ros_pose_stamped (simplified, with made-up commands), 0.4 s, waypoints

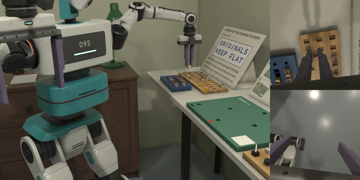R 417 -345 287, 0 0 -100, 0 -100 0, 128. L 98 750 77, 0 2 -100, 55 84 1, 16. Base. Camera 1031 -629 500, -67 67 -33, 71 70 -3
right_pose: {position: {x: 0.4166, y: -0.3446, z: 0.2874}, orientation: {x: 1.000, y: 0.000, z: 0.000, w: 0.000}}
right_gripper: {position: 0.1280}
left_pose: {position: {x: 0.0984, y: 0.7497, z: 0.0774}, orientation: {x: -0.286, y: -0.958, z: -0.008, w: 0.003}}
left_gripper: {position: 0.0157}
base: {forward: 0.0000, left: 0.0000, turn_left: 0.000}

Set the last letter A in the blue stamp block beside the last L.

right_pose: {position: {x: 0.4168, y: -0.3445, z: 0.2874}, orientation: {x: 1.000, y: 0.000, z: 0.000, w: 0.000}}
left_pose: {position: {x: 0.0844, y: 0.6211, z: 0.0764}, orientation: {x: -0.294, y: -0.956, z: -0.004, w: 0.001}}
left_gripper: {position: 0.0000}
